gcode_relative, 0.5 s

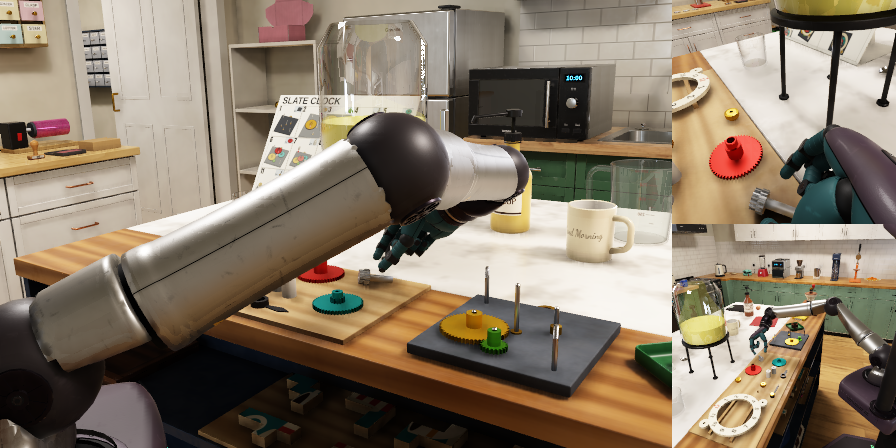R 498 385 51, -64 11 -76, 17 99 0, 26, tips 15 19 124, 15 75 125, 6 44 74, -10 40 65, -21 39 59. Base. Camera 187 -543 359, 24 94 -25, 97 -26 -3

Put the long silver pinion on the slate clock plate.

G91 G1 X1.8 Y0.1 Z-3.8 A0.8 B6.2 C0.0 S26.0
